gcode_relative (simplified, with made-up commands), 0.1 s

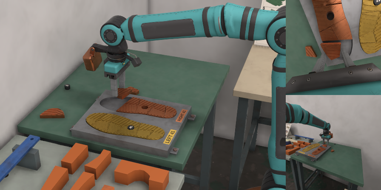R 663 64 72, 0 0 -100, -8 100 0, 48. Camera -87 1304 930, 40 -76 -52, -89 -46 -1

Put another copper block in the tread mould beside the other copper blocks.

G91 G1 X0.6 Y0.1 Z-2.5 A0.0 B0.0 C0.0 S38.2
